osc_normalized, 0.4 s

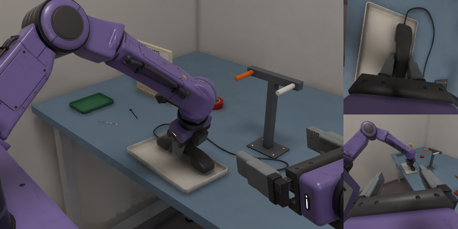R 391 -80 323, 26 95 -16, 97 -25 8, 94. L 617 374 36, 20 45 -87, 97 0 23, 35. Camera -9 -371 617, 55 70 -45, 78 -63 -2

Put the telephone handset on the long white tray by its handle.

[0.000, 0.000, 0.000, 0.000, 0.000, 0.000, -1.00, -0.002, 0.000, -0.009, 0.000, 0.000, 0.000, 0.47]
